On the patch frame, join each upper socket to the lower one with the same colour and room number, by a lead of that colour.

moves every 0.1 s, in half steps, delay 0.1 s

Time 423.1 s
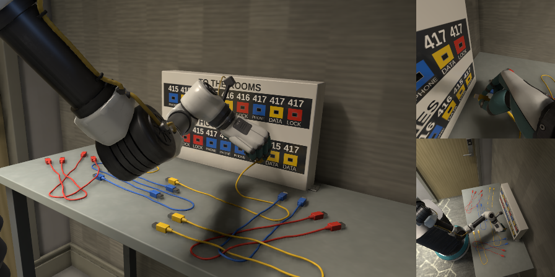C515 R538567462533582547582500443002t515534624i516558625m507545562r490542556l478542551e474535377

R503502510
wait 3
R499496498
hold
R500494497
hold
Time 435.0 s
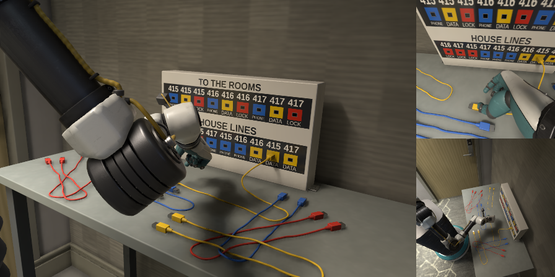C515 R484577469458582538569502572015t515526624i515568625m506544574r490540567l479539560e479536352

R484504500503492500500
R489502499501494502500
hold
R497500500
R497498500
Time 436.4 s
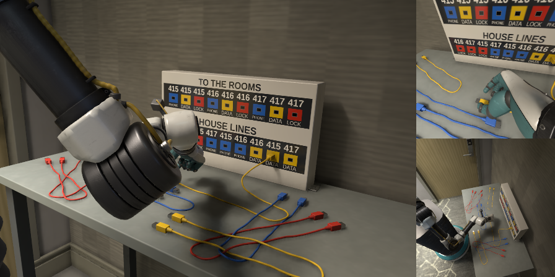C515 R480579469454581537563500578015t515526624i515568625m506544574r490540567l479539560e478537351

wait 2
R502514499500498500500
R503532497
R503540497
R500534500
R498518501
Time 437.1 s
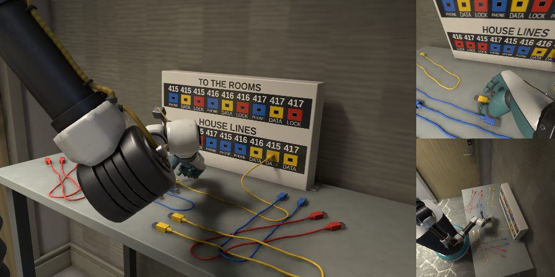C515 R480585469453581536562500579015t515526624i515568625m506544574r490540567l479539560e476539352

hold
R497498500
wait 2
R499500498
R499502498
R497502500
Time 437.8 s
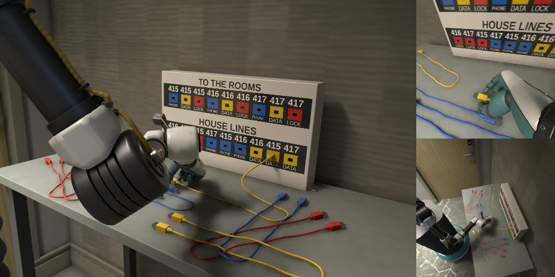C515 R480588469453581536562500579015t515526624i515568625m506544574r490540567l479539560e474540352

Rt499501500i500499500
Rt500508499i501493499m500500499r500500498l500500499
Rt500514497i502486497m500500497r500500497l500500497
Rt500516496i502485496
Rt498494501i499506501m500500501r500500501l500500501
R500496500t498490502i499510502l500500502
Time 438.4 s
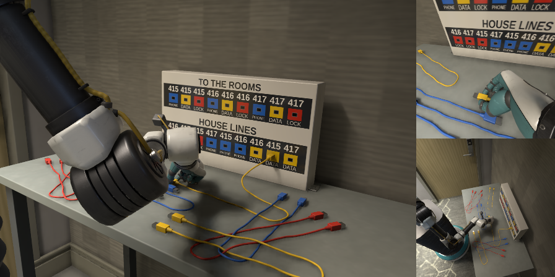C515 R480588469453581536562500579003t516534623i516560624m506544572r491540564l479539557e474540353

Rt498489502i499511502
Rt498491501
R497498500t498493500i499502500
Rt499504500i500495500
hold
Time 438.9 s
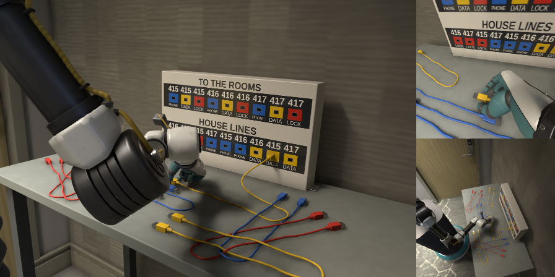C515 R481588469453581536562500579018t515524624i515570626m506544574r491540566l479539559e474540352

Ri500494500
R498498501t499506500i500494500
Rt499505500i500494500
Rt500505500i501494500
Rt499506500i501493500
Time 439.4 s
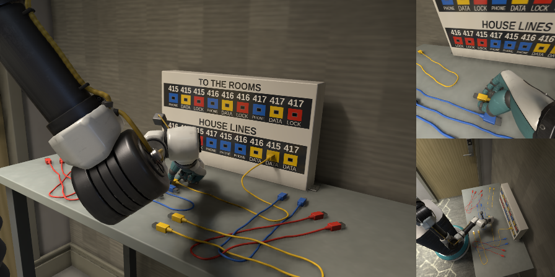C515 R481588469453581536562500579007t516530625i515562626m506544574r491540566l479539559e474540353

Rt499506500i501493500
Rt500508497i501492497
Rt500515495i502486494m500500497r500500497l500500498
R497496500t502521491i504480490
R497472503500502500500t501515494i503486494m500500497l501500497
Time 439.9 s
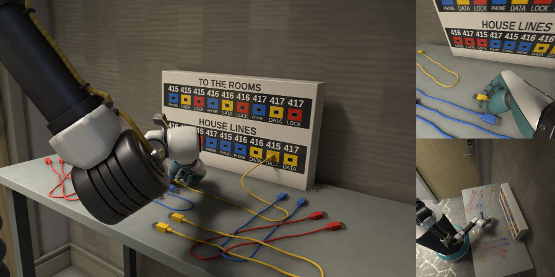C515 R481588469453581536562500579003t516533625i516558626m506544573r491540565l479539559e474540353

R495442507500506500500t500509497i501492497m500500497r500500497
R491422520497520500500i499491497m500500497l501501498
R488420536497536500500m500500497r500500497l500500498
R484424547497548500500t502510498i501490497m500500497r499500497l500500498
R482430548497554500500t502512497i501488496m500500497l500500498
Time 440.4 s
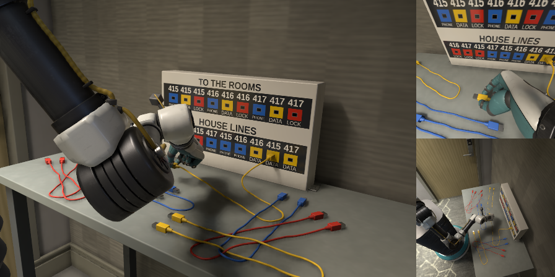C515 R480575473458581541572501570003t515533624i516558626m506544568r491540561l479540555e474540355

R481436546498558501500t503514496i502486495m500500497r500501497l500501498
R481440544500560503500t503516495i503484494m500500497r500501498l500501498
R482440541500560503500t502518494i503482493m500500497l500501498
R480440539498558501500t502520493i503481492m500501498r500501499
R480440539497558500500l500501499
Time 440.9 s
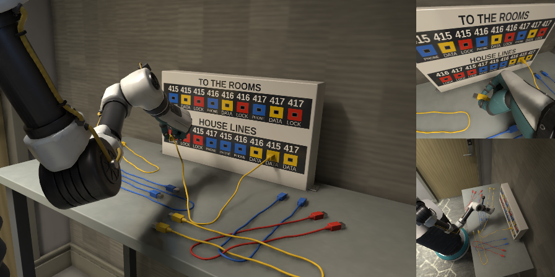C515 R477559485482581556596504526002t516533624i517558626m506544564r490540558l479541552e451547376

R478442539497558500500r500501499
R478440539497558500500r499501499
R479440540499558498500
R481440544499556496500t502514495i501486495r499501499
R487444547499554496500t502509497i501492497r500502499
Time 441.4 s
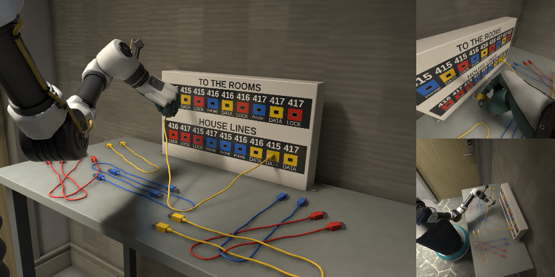C515 R473544495510582556597504476003t516534624i517558625m507545563r490542556l478542551e431538402

R496456549499544496500
R505470550499534496500
R515488547499520496500i501490496
R523498544t501508498i501491497
R522506531t501510497i501490497
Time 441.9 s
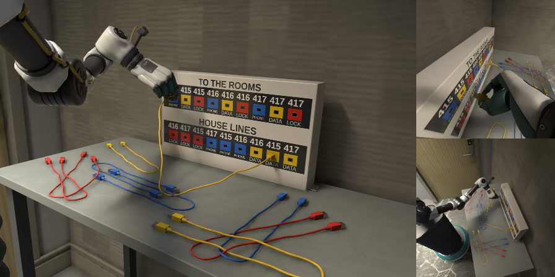C515 R474535508533582548583500443003t517533624i516559625m507545563r490543556l478542551e426516422

R514504517t501512496i502488496
R506504508t501510497i501489497
R503500503t500509498i501491497
R500498500
hold
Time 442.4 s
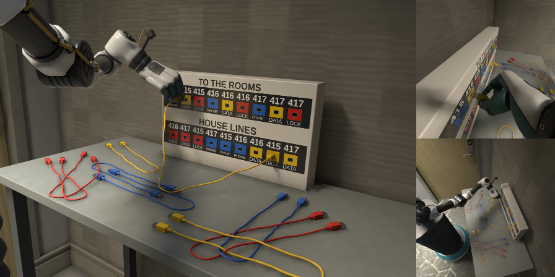C515 R478537513533582547582500443003t517533624i516559626m507545563r490543556l478542551e428509426

Rt501509497
hold
hold
hold
hold
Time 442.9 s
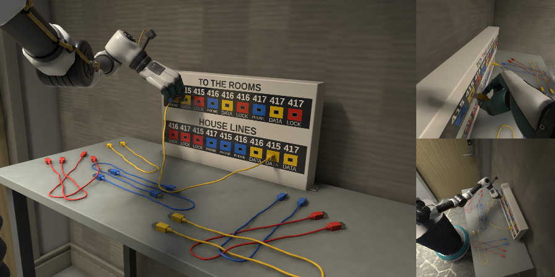C515 R478537513533582548582500443003t516533624i516559625m507545563r490543556l478542551e428509426

R496496495
hold
hold
R497494497
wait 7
R489484483
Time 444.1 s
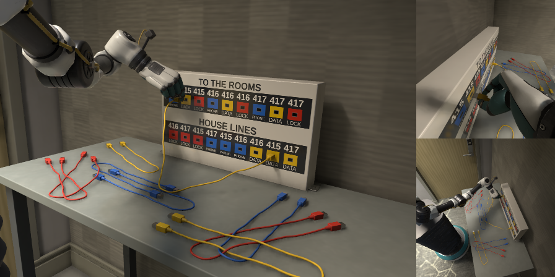C515 R478537513533582548582500443003t516533624i516559625m507545563r490543556l478542551e428509426

R486474467498500501500
R503482456494500502500
R529500456490500503500
R539514466488502502500
R534514478491502502500
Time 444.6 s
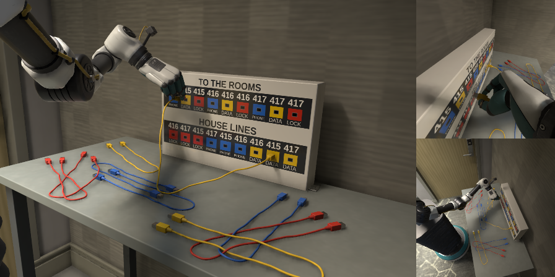C515 R481536505531584544582499443003t516533624i516559625m507545563r490543556l478542551e430516422

R517508489t500509498
hold
hold
hold
hold
